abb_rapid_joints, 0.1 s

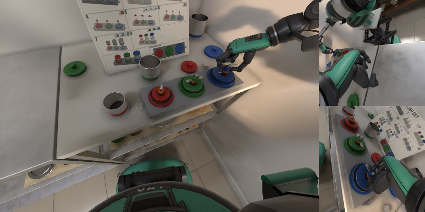R joints 93 88 -75 106 118 -67 -47, 478 -332 63, -1 2 -100, 48 88 2, 12, tips 18 28 107, 17 65 109, 6 45 63, -10 42 56, -22 41 51. L joints 102 86 -76 98 128 -112 -103, 381 392 111, 1 -1 -100, 59 81 0, 21, tips 16 -22 106, 17 -73 108, 6 -44 74, -9 -40 66, -21 -39 59. Torso joints 151. Base. Camera 182 -11 351, 49 -10 -87, -14 -99 4
T_ROB_R: MoveAbsJ [92.9,87.6,-75.3,106.3,118.1,-66.5,-47.5], vmax, fine, tool0;
T_ROB_R: g_MoveTo 12.2;
T_ROB_R: Set_thumb [17.8,27.7,106.7];
T_ROB_R: Set_index [17.5,64.7,108.6];
T_ROB_R: Set_middle [6.4,45.2,62.6];
T_ROB_R: Set_ring [-10.1,42.3,56.2];
T_ROB_R: Set_little [-21.7,41.3,51.0];
T_ROB_L: MoveAbsJ [101.9,85.6,-76.4,98.0,128.4,-112.3,-102.8], vmax, fine, tool0;
T_ROB_L: g_MoveTo 21.4;
T_ROB_L: Set_thumb [16.3,-21.7,106.3];
T_ROB_L: Set_index [16.8,-72.6,107.7];
T_ROB_L: Set_middle [6.2,-43.5,74.2];
T_ROB_L: Set_ring [-9.5,-40.2,66.0];
T_ROB_L: Set_little [-21.1,-39.4,59.2];
Set_torso [151.2];
Set_base [0.0,0.0,0.0];

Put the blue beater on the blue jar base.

T_ROB_R: MoveAbsJ [93.3,87.7,-74.8,106.5,118.1,-67.1,-47.0], vmax, fine, tool0;
T_ROB_R: g_MoveTo 16.9;
T_ROB_R: Set_thumb [17.3,23.3,106.7];
T_ROB_R: Set_index [17.0,68.8,108.1];
T_ROB_R: Set_middle [6.4,44.7,63.5];
T_ROB_R: Set_ring [-10.6,41.8,56.7];
T_ROB_R: Set_little [-21.0,40.5,51.6];
T_ROB_L: g_MoveTo 21.6;
T_ROB_L: Set_thumb [15.9,-21.2,106.3];
T_ROB_L: Set_index [17.0,-72.5,107.1];
T_ROB_L: Set_middle [6.2,-43.6,74.0];
T_ROB_L: Set_little [-20.9,-39.3,59.2];
